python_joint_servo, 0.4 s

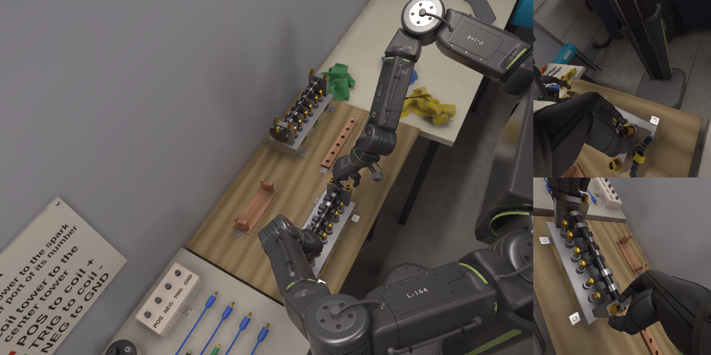R joints 101 20 -128 117 53 -53 93, 422 -24 159, -20 -9 -98, 91 35 -21, 14, tips 12 20 104, 13 58 106, 5 37 58, -8 34 53, -18 33 48. L joints 98 51 -125 99 119 -58 -91, 438 229 158, 11 18 -98, 53 82 21, 14, tips 13 -21 104, 12 -58 105, 5 -37 58, -8 -34 53, -18 -34 46. Torso joints 865. Base. Camera 274 560 1108, 33 -45 -83, -88 -46 -10
right.servo_j([1.762, 0.349, -2.236, 2.044, 0.919, -0.916, 1.617])
right.gripper.move(0.014)
right.move_thumb(0.012, 0.020, 0.104)
right.move_index(0.013, 0.058, 0.106)
right.move_middle(0.005, 0.037, 0.058)
right.move_ring(-0.008, 0.034, 0.053)
right.move_little(-0.018, 0.033, 0.048)
left.servo_j([1.706, 0.887, -2.188, 1.730, 2.080, -1.010, -1.590])
left.gripper.move(0.014)
left.move_thumb(0.013, -0.021, 0.104)
left.move_index(0.012, -0.058, 0.105)
left.move_middle(0.005, -0.037, 0.058)
left.move_ring(-0.008, -0.034, 0.053)
left.move_little(-0.018, -0.034, 0.046)
torso.move(0.865)
base.move(0.000, 0.000, 0.000)

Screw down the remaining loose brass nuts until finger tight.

right.servo_j([1.742, 0.434, -2.214, 1.914, 1.438, -0.556, 0.172])
right.move_thumb(0.012, 0.021, 0.105)
right.move_index(0.012, 0.057, 0.105)
right.move_middle(0.005, 0.037, 0.061)
right.move_ring(-0.008, 0.034, 0.055)
right.move_little(-0.018, 0.033, 0.050)
left.servo_j([1.722, 1.056, -2.199, 1.935, 1.655, -0.680, -0.425])
left.move_thumb(0.012, -0.021, 0.104)
left.move_middle(0.005, -0.036, 0.061)
left.move_ring(-0.008, -0.034, 0.055)
left.move_little(-0.018, -0.034, 0.047)
